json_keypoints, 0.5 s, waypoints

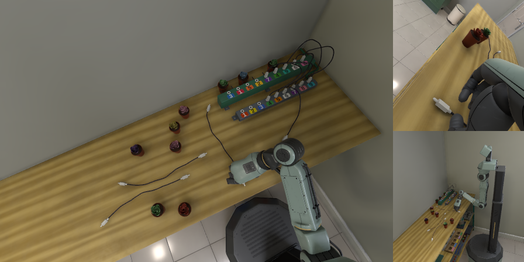R 415 47 26, 14 -2 -99, 12 99 0, 13, tips 22 34 128, 23 80 130, 8 52 90, -14 49 80. Base. Camera 347 191 840, 38 -8 -92, -45 -88 -11
{"arm": {"points": [398.8, 49.7, 144.4, 413.5, 31.0, 25.6, 417.4, 64.0, 25.6], "thumb": [22.0, 33.7, 128.2], "index": [23.2, 79.7, 130.2], "middle": [8.1, 52.4, 89.6], "ring": [-13.5, 48.6, 79.6]}, "base": [0.0, 0.0, 0.000]}

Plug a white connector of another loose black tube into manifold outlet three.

{"arm": {"points": [384.2, 55.2, 119.6, 399.3, 39.5, 0.8, 402.5, 66.3, 0.8], "thumb": [22.0, 37.7, 128.2], "index": [23.2, 73.2, 130.3], "middle": [8.1, 52.6, 89.1], "ring": [-13.5, 48.6, 79.7]}, "base": [0.2, 0.0, 0.000]}
